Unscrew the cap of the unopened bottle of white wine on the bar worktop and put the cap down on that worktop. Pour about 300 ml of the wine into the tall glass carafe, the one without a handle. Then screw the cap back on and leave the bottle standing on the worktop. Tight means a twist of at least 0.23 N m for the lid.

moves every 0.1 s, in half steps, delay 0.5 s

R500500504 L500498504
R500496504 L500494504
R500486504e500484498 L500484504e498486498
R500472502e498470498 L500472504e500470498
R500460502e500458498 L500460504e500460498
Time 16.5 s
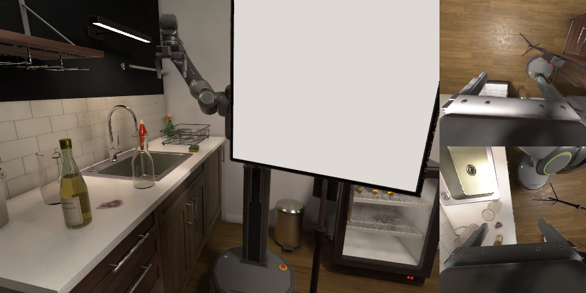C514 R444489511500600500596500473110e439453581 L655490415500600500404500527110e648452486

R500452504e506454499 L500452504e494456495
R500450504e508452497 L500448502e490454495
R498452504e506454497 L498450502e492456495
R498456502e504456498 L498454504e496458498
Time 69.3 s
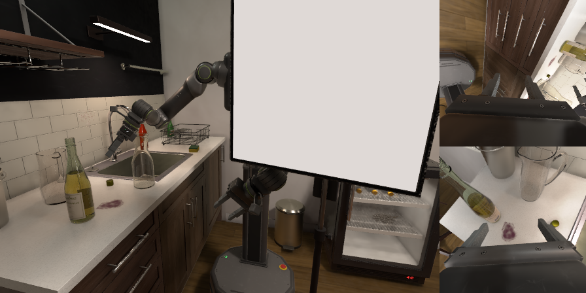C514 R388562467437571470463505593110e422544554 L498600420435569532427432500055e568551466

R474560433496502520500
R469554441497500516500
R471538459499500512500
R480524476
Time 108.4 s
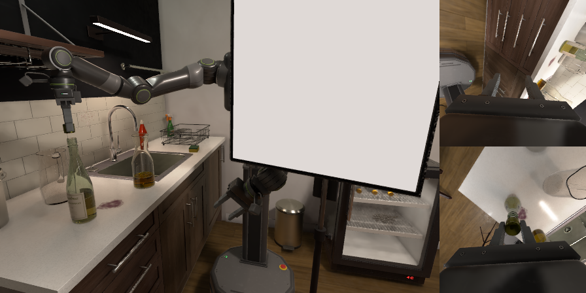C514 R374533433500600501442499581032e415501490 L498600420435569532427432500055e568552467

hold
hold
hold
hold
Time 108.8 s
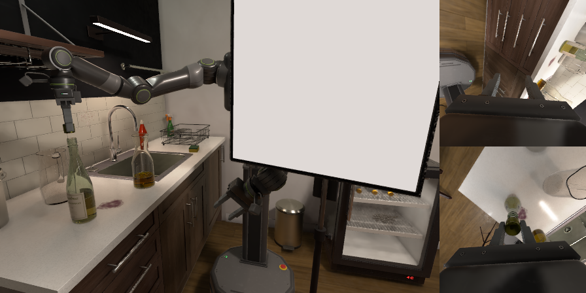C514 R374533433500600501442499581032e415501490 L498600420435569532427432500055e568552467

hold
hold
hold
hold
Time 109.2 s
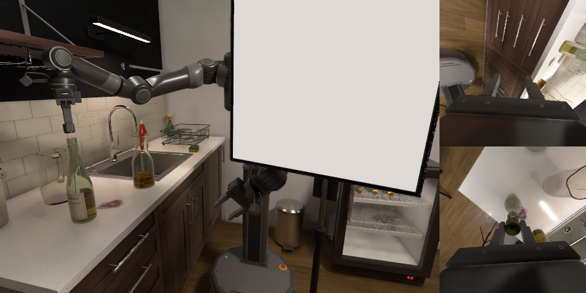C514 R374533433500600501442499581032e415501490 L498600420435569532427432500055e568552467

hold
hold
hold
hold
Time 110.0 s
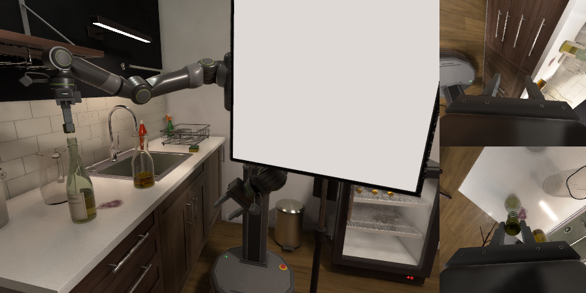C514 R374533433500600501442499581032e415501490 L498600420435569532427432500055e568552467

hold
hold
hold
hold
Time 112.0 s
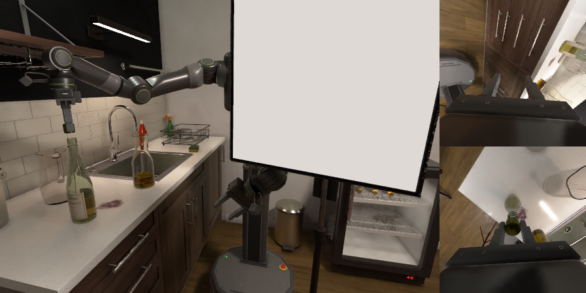C514 R374533433500600501442499581032e415501490 L498600420435569532427432500055e568552467

hold
hold
hold
hold
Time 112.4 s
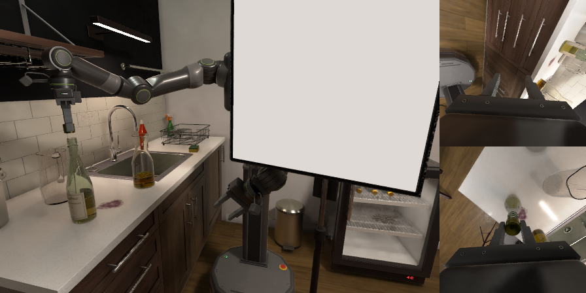C514 R374533433500600501442499581032e415501490 L498600420435569532427432500055e568552467

hold
hold
hold
hold
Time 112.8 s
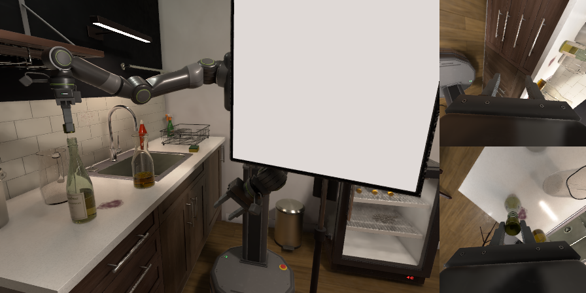C514 R374533433500600501442499581032e415501490 L498600420435569532427432500055e568552467

hold
hold
hold
hold
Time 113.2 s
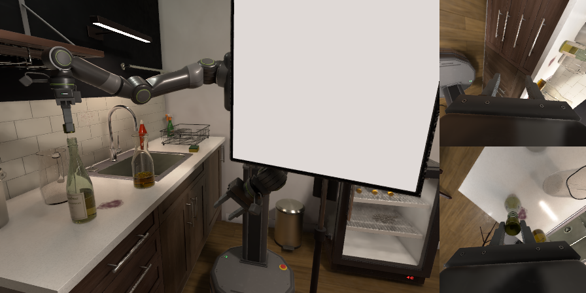C514 R374533433500600501442499581032e415501490 L498600420435569532427432500055e568552467

hold
hold
hold
hold
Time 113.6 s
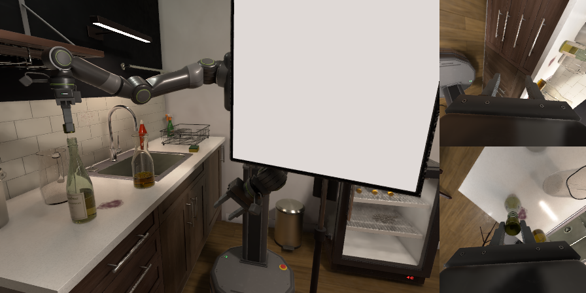C514 R374533433500600501442499581032e415501490 L498600420435569532427432500055e568552467

hold
hold
hold
R506504505
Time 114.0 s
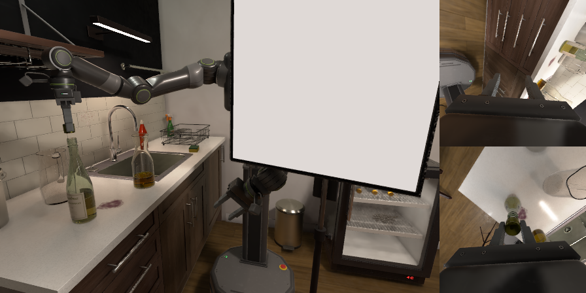C514 R374533433500600501442499581032e415501490 L498600420435569532427432500055e568552467

R506512505498500500500
R506518505
R506518505
R506518505
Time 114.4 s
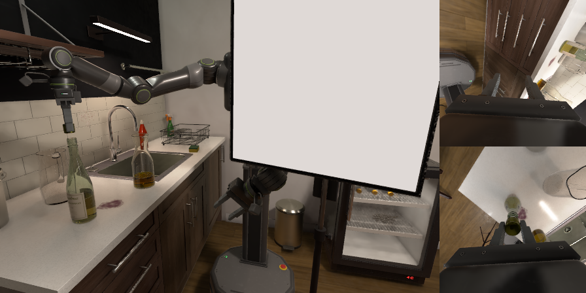C514 R374533433500600501442499581032e415501490 L498600420435569532427432500055e568552467

R506514503
R506510503
R504508502
R504504502
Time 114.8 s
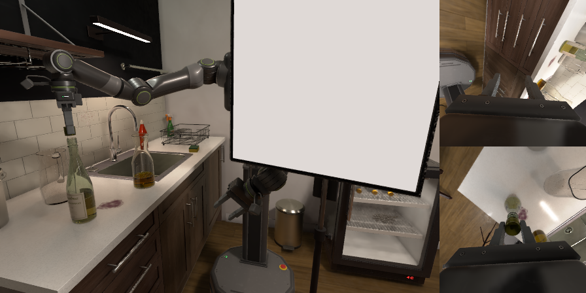C514 R374536433500600500442500581032e415504491 L498600420435569532427432500055e568552467

hold
hold
hold
hold
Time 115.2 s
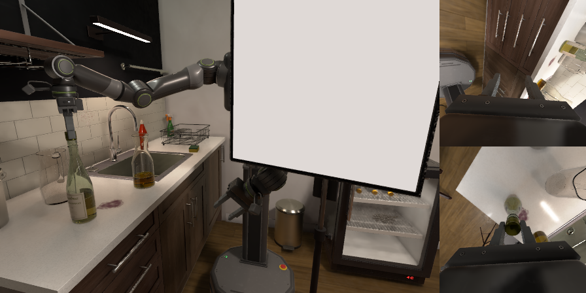C514 R375540433500600500442500581032e415505492 L498600420435569532427432500055e568552467

hold
hold
R504506504
R504516504
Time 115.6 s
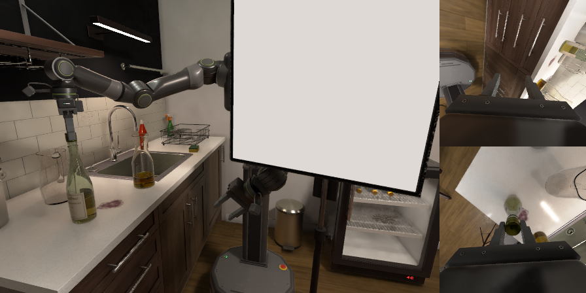C514 R375541433500600500442500581032e415505492 L498600420435569532427432500055e568552467

R506516505
R506508503500506500500
R504500502500544500500
R504500502498584500500
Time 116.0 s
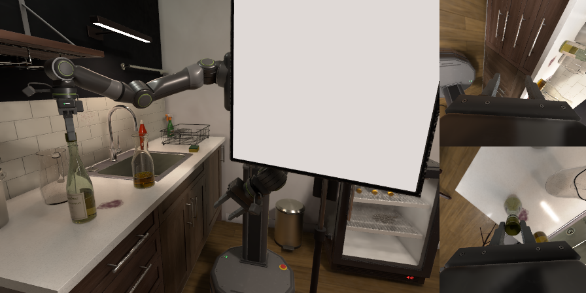C514 R375541433500600500442500581032e415505492 L498600420435569532427432500055e568552467

R504500502498602500500
R504500504498604500500
R504500504498604500500
R504500502498606500500
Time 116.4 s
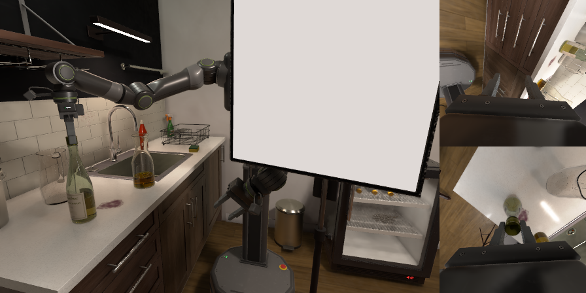C514 R375544433500600500447500585032e416507492 L498600420435569532427432500055e568552467

R504500502500606500500
R504502502500604500500
R504502504500604500500
R504502504500606500500
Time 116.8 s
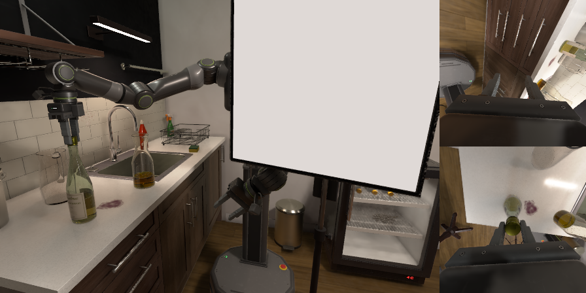C514 R375544433500600500519500598032e416507492 L498600420435569532427432500055e568552467

R504502504500606500500
R504502504500606500500
R504502504500604500500
R504502504500604500500
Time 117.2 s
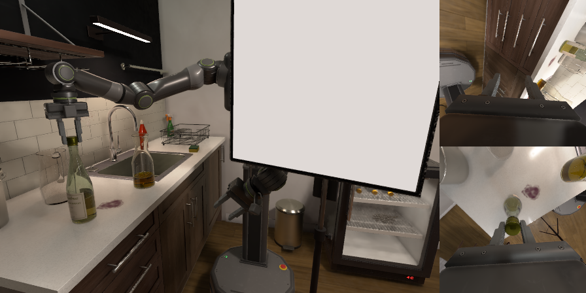C514 R375544433500600500583500556032e416507492 L498600420435569532427431500055e568552467

R506502505500606500500
R506502505500606500500
R506502505500604500500
R504502502500604500500
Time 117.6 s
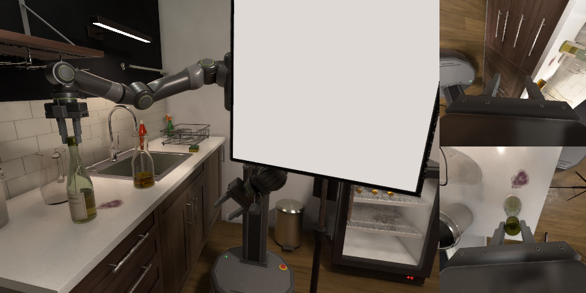C514 R375544433500600500598500480032e416507492 L498600420435569532427432500055e568552467

R504502502500604500500
R504502502500606500500
R504502502500606500500
R504502502500598500523
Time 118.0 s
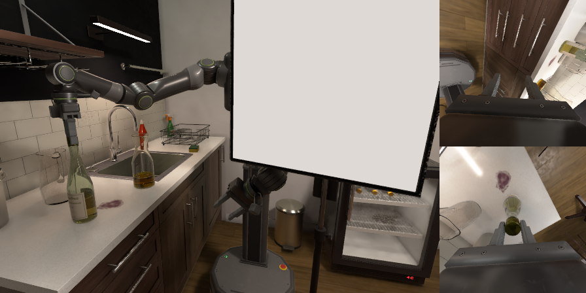C514 R375544433500600500555500416032e416507492 L498600420435569532427431500055e568552467

R504502502500560500500
R504502502500522500500
hold
hold
